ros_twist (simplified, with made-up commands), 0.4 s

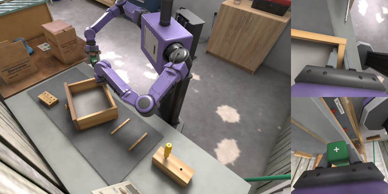R 460 -289 825, 13 59 -80, -98 -5 -20, 46. L 442 -30 836, 2 -43 -90, -100 -6 1, 19. Base. Camera 524 839 1624, -28 -61 -74, -93 37 4

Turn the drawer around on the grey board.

right_twist: {linear: {x: 0.027, y: 0.046, z: -0.001}, angular: {x: -0.01, y: -0.02, z: 0.10}}
right_gripper: {position: 0.036}
left_twist: {linear: {x: 0.002, y: 0.043, z: 0.000}, angular: {x: 0.00, y: 0.00, z: 0.08}}
left_gripper: {position: 0.000}
cmd_vel: {linear: {x: 0.000, y: 0.000}, angular: {z: -0.061}}
